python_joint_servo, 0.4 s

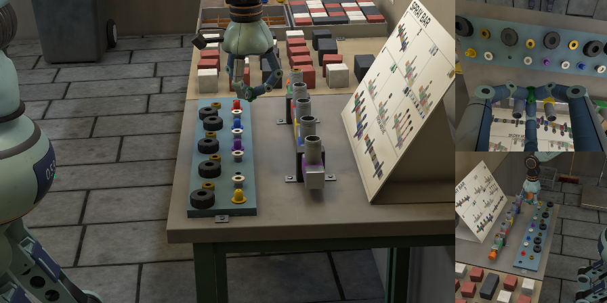R joints 6 23 101 1 49 -73, 484 -55 145, 1 0 -100, 41 91 0, 11, tips 0 -13 132, 12 6 132, -12 6 132. Torso joints 282. Base. Camera 447 -1407 647, -1 91 -41, 100 -1 -4
arm.servo_j([0.111, 0.397, 1.755, 0.018, 0.848, -1.273])
arm.gripper.move(0.011)
arm.move_thumb(0.000, -0.013, 0.132)
arm.move_index(0.012, 0.006, 0.132)
arm.move_middle(-0.012, 0.006, 0.132)
torso.move(0.282)
base.move(0.000, 0.000, 0.000)

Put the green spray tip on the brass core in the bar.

arm.servo_j([-0.062, 0.458, 1.592, -0.009, 0.955, -1.259])
arm.gripper.move(0.000)
arm.move_thumb(0.000, -0.010, 0.129)
arm.move_index(0.005, 0.003, 0.128)
arm.move_middle(-0.005, 0.003, 0.127)
